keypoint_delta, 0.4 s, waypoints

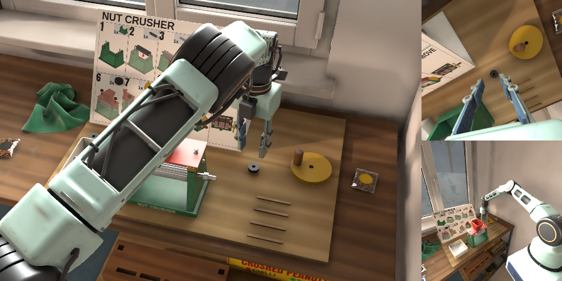R 101 850 861, 2 100 4, 88 0 -48, 44. Base. Camera 948, 0 70 72, 100 0 0

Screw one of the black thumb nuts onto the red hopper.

R510563502495500492494500490 B500500500
